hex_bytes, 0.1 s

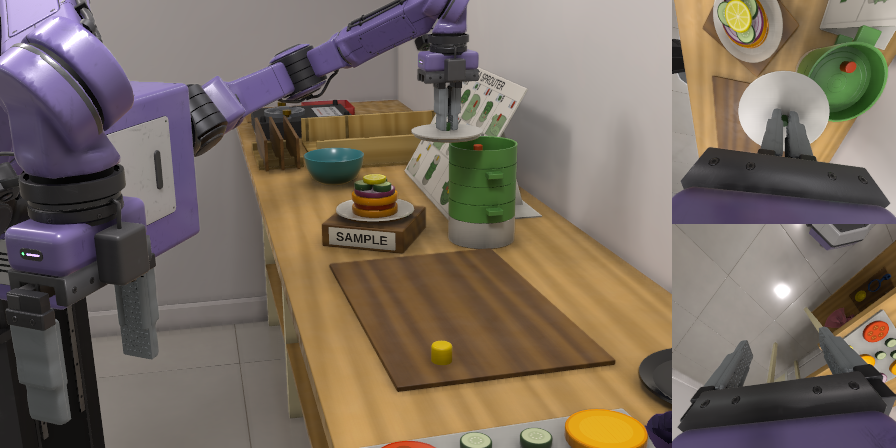R -185 294 574, 0 100 0, 40 0 92, 94. L 186 303 1494, -1 100 -1, 98 1 21, 10. Base. Camera 543, -1 31 95, 100 3 0

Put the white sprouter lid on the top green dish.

80080080080080080000087E8DF812800800800FFA800800800
